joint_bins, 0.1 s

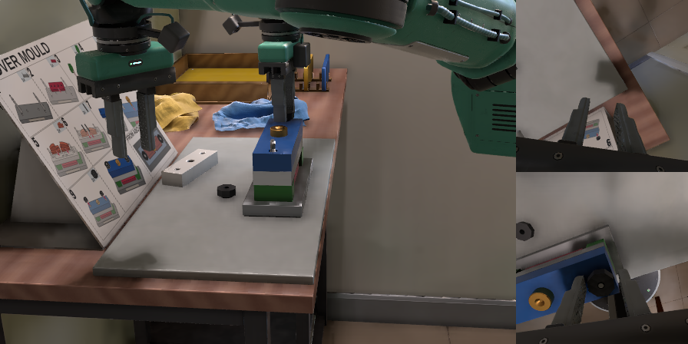R joints 117 2 -109 104 -65 68 85, 431 101 976, -2 0 -100, 12 -99 0, 40. L joints -25 108 29 111 106 -86 3, 480 468 1024, 0 0 -100, 44 90 0, 30. Torso joints 579. Base. Camera -40 1187 1298, 41 -85 -34, -91 -42 -3

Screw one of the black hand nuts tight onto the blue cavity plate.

124 129 132 128 124 133 90 92 128 128 128 128 128 128 128 69 128 128 128 128
